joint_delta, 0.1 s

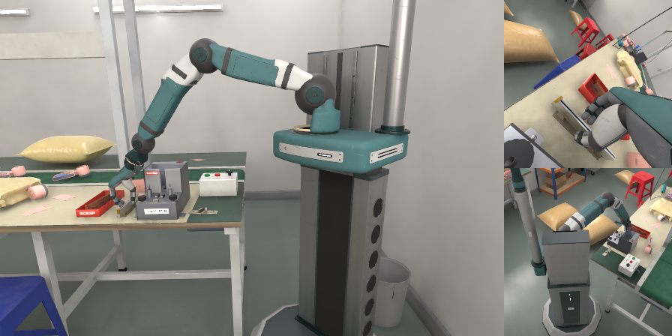R joints 55 64 80 5 -16, 439 -533 34, -18 -4 -98, 74 -67 -11, 24, tips 16 27 124, 21 66 125, 4 67 125. Torso joints 667. Base. Camera 787 543 419, -64 -72 -25, -74 67 -2

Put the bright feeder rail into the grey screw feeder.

R500505499495500500t500500500i500500500m500500500 B500500500
